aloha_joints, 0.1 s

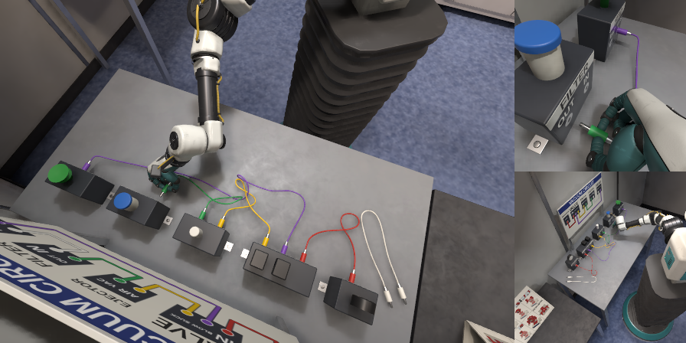R joints -18 58 76 21 -61 143, 287 -719 25, 46 -13 -88, -57 -81 -17, 3, tips 19 32 106, 19 56 108, 6 45 63, -10 43 55, -22 42 51. Torso joints 449. Base. Camera 551 -508 718, -34 9 -94, 26 97 0
[-0.315, 1.008, 1.333, 0.373, -1.069, 2.491, 0.03, 0.019, 0.032, 0.106, 0.019, 0.056, 0.108, 0.006, 0.045, 0.063, -0.010, 0.043, 0.055, -0.022, 0.042, 0.051, 0.449, 0.000, 0.000, 0.000]

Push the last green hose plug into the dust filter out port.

[-0.303, 1.009, 1.327, 0.387, -1.081, 2.471, 0.00, 0.019, 0.034, 0.104, 0.020, 0.050, 0.105, 0.006, 0.044, 0.064, -0.010, 0.043, 0.056, -0.021, 0.041, 0.051, 0.449, 0.000, 0.000, 0.000]
